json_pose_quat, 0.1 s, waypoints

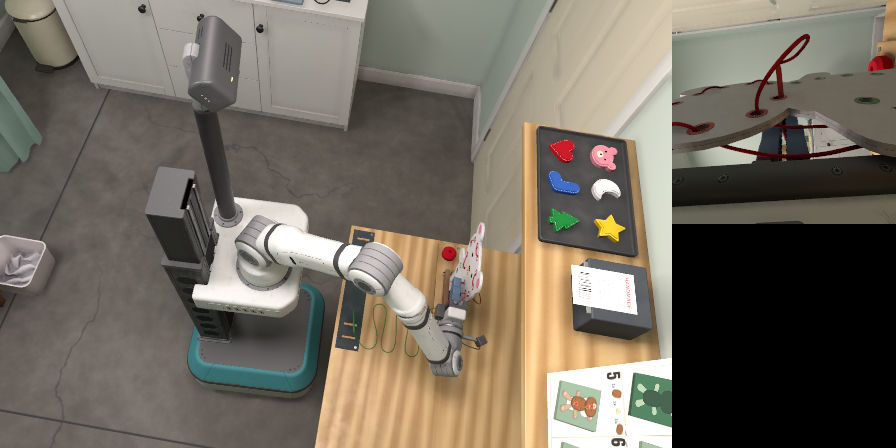R 601 -34 226, 12 99 -1, -2 0 -100, 4. Base. Camera 239 -630 1615, 1 47 -89, 99 11 7
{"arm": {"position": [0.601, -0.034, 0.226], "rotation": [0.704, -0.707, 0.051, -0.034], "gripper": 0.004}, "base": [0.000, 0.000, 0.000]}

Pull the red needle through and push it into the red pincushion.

{"arm": {"position": [0.595, -0.033, 0.226], "rotation": [0.704, -0.708, 0.052, -0.036], "gripper": 0.006}}
